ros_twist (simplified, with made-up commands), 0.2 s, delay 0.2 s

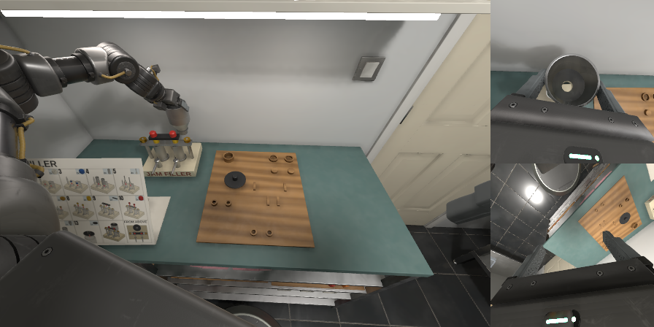R 267 -182 488, 11 16 -98, 20 96 18, 110. L 675 553 252, 63 9 -77, 14 -99 0, 90. Base. Head 21 46. Camera 126 30 649, 64 25 -72, 36 -93 0

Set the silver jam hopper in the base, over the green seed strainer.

right_twist: {linear: {x: 0.000, y: 0.000, z: 0.000}, angular: {x: 0.00, y: 0.00, z: 0.00}}
right_gripper: {position: 0.110}
left_twist: {linear: {x: -0.031, y: 0.031, z: -0.068}, angular: {x: 0.00, y: 0.00, z: -0.03}}
left_gripper: {position: 0.080}
cmd_vel: {linear: {x: 0.000, y: 0.000}, angular: {z: 0.00}}
head: {pan: 0.00, tilt: 0.00}
